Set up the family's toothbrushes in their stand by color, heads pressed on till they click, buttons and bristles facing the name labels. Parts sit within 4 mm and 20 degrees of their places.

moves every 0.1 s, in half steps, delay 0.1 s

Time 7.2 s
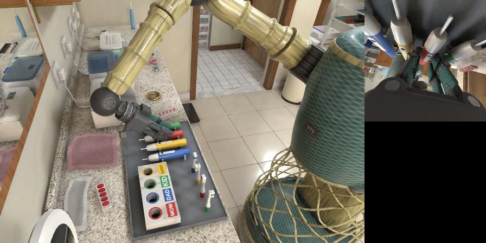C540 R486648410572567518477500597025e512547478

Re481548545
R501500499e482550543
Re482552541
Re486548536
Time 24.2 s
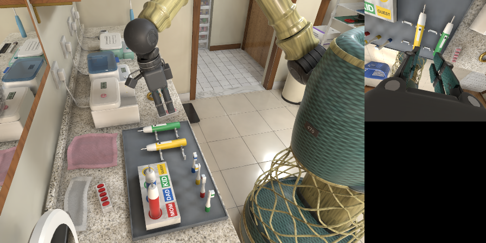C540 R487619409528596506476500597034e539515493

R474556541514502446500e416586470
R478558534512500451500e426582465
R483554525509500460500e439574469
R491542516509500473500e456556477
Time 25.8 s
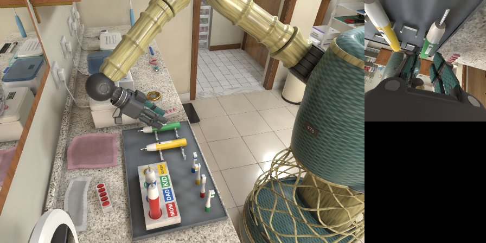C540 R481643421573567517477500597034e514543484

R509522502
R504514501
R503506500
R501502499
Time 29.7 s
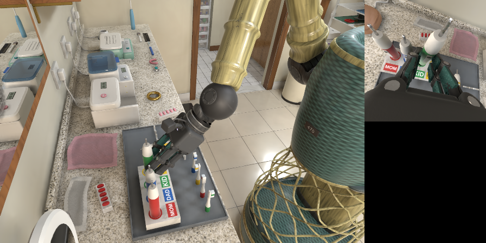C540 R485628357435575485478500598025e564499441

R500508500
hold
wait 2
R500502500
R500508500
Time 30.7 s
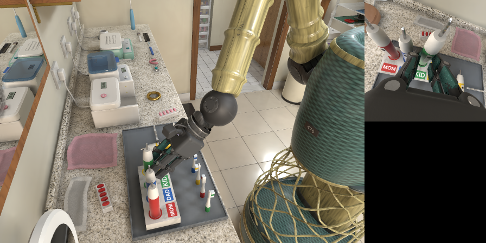C540 R485631356435574485478500597025e564500437

R500512500
R500510500
R500510500
R500510500
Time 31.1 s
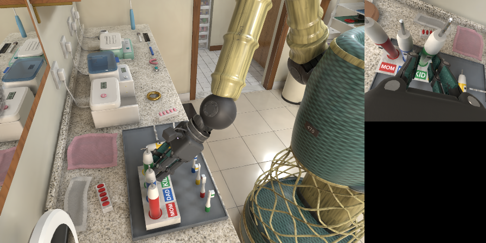C540 R485634356435574485478500597025e563501435

R500510500
R501508499
R501510499
R500510500
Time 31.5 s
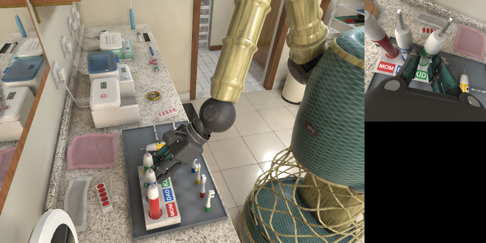C540 R484636356435574485478500598025e562502434

R500510500
R500510500
hold
R503504500
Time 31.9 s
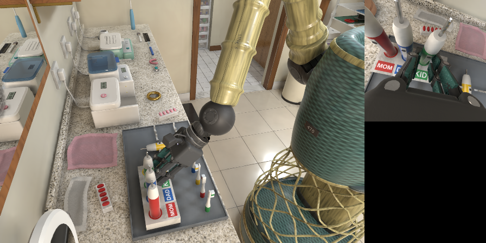C540 R484639356434574485478500598025e561503433

hold
hold
R500500500500500500500
hold
hold
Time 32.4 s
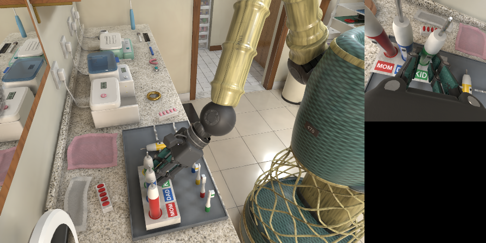C540 R484639356434574485478500598025e561503432

hold
R500500500500500500510
R500500500500500500509
hold
hold
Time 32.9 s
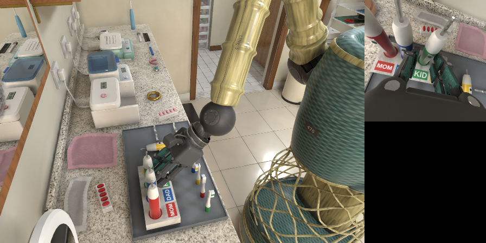C540 R484639356434574485478500598035e561503433

hold
hold
hold
R517492502501498496500
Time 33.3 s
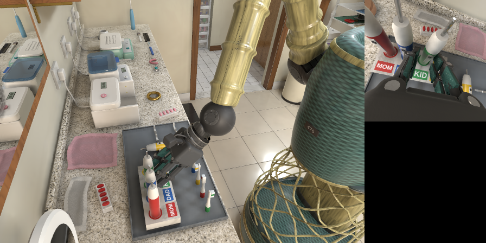C540 R484639357434574485478500598034e561503433

R536480508502498491500
R553464519503500484500e522472550
R561456528505500477500e504474585
R537462539507500469500e469494612
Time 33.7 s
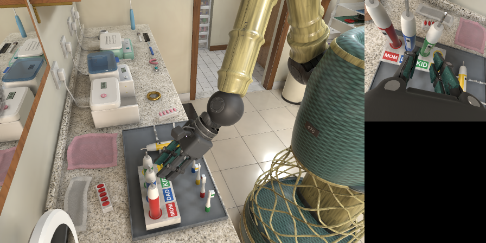C540 R493633359440579486477500597034e564499438

R508474551509500460500e445514615
R491482557511500456500e437526608
R488480564510500450500e434534602
R485478570513500444500e423552603
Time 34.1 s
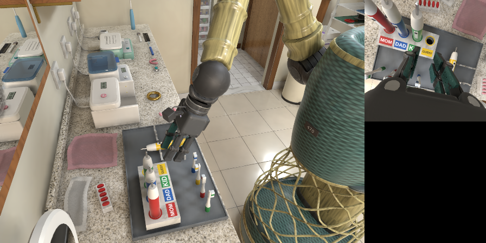C540 R495627370465593492477500597034e556500461

R481484569514500443500e414568592
R478494563514500443500e414576568
R481498556514500443500e420574544
R483506549513500444500e425574521
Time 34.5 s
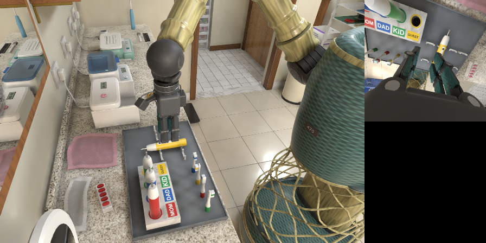C540 R491624385506600501477500597034e539513480

R482516543513500444500e429576501
R483526536514500443500e430580485
R483532531516500444500e431582472
R483536525514500448500e435582468
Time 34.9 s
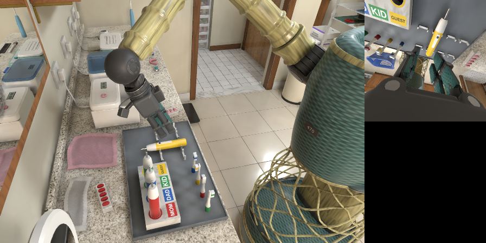C540 R487627393546588510477501597034e524529482

R487540520512500454500
R492540515510500463500
R496534507507500477500
R499526504504500487500
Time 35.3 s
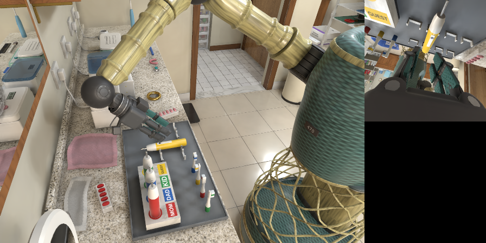C540 R485635397570569517477500597034e512545476

R501512501
hold
hold
hold
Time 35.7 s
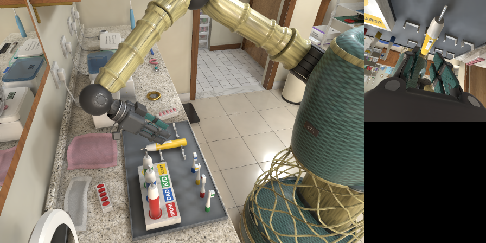C540 R485638398573566517477500597034e510548474

hold
R507514501
R513528501501500501500
R514536502
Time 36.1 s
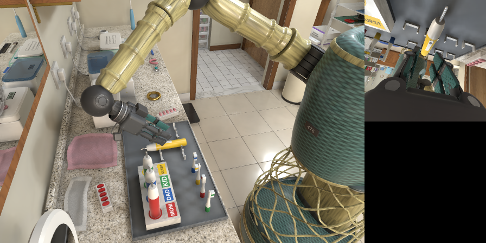C540 R486640398573567517477500597034e510549474

R513536504e492516506
R513532504
R509524502
R504510498
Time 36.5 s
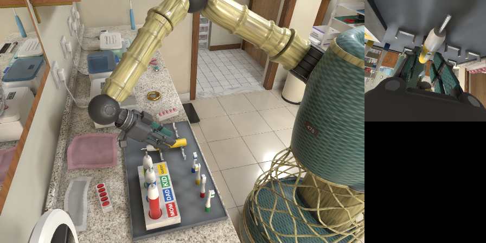C540 R488647399573567518477500597034e509551475

R501502499
R500500500500500500466
hold
hold
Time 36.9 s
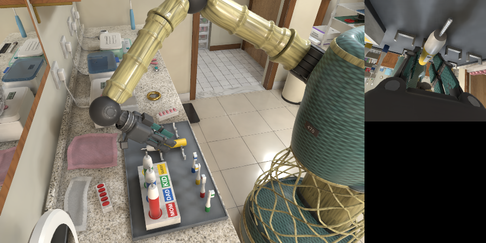C540 R489648399573567518477500597026e509552475

hold
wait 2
R501480499500500503500
R501460499499500507500
R497446492494500519500
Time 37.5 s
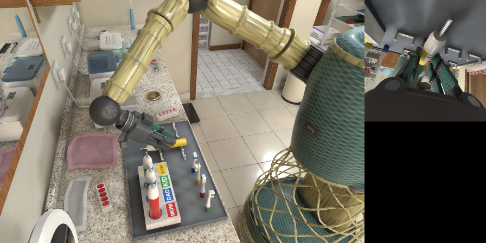C540 R489647398572567518477499597025e509551475

R494442483492500530500e536440519
R490446475491500543500e545430519
R489454471490500550500e552426517
R489462468487500553500e556426513
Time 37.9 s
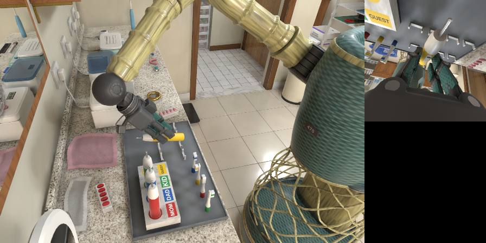C540 R487635395556582513477500597025e517538479

R488468465487500553500e559428510
R490474464487500553500e560432503
R491478462487500553500e562434494
R494484459486500554500e566434484
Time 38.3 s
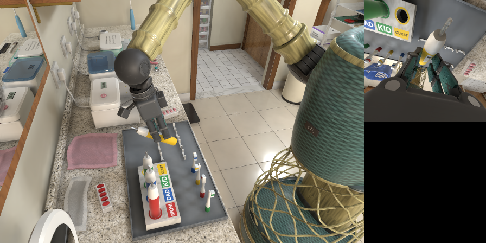C540 R485628388520598505477500597025e529523480

R495488458487500556500e572432468
R495492458488500554500
R496494456488500554500
R495494458487500553500e603430399
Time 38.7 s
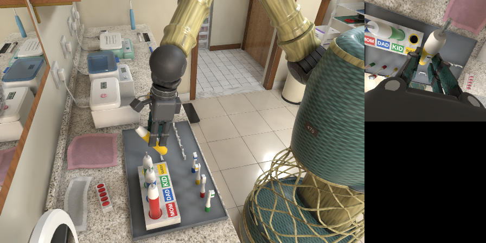C540 R483626379479598495477500597025e544508473

R497496459488500552500e602444387
R498502466489500544500e596460382
R500508473492500536500e588476382
R499512483494500527500e559492408
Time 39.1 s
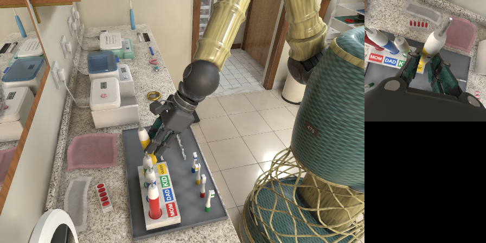C540 R482625370445583487477500597025e566496450

R500518492495500517500e527502443
R497516497e499506480
R500512500e480506507
Re482504511
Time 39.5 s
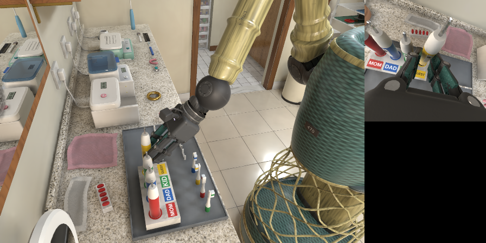C540 R482629368435574484477500597025e573496437

R500502500
hold
hold
hold
